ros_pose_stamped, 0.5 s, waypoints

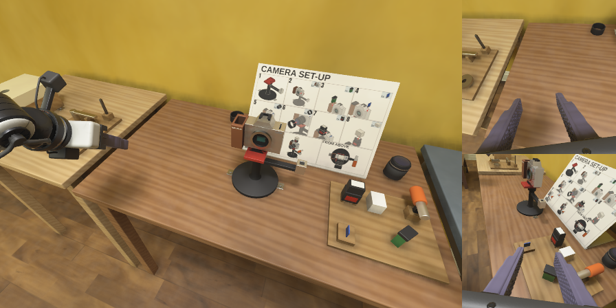R 351 -409 190, 59 59 -55, 72 -70 2, 55. L 553 332 192, 67 0 -74, 1 -100 0, 61. Base. Head 3 44. Camera 152 4 557, 72 4 -69, 6 -100 0
right_pose: {position: {x: 0.3510, y: -0.4095, z: 0.1901}, orientation: {x: -0.810, y: -0.346, z: -0.438, w: 0.177}}
right_gripper: {position: 0.0547}
left_pose: {position: {x: 0.5527, y: 0.3316, z: 0.1918}, orientation: {x: -0.933, y: -0.002, z: -0.360, w: 0.001}}
left_gripper: {position: 0.0609}
base: {forward: 0.0000, left: 0.0000, turn_left: 0.000}
head: {pan: 0.056, tilt: 0.763}

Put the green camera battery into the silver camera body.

right_pose: {position: {x: 0.4020, y: -0.4168, z: 0.0971}, orientation: {x: -0.899, y: -0.248, z: -0.348, w: 0.095}}
base: {forward: -0.0001, left: -0.0001, turn_left: 0.000}
head: {pan: 0.054, tilt: 0.763}
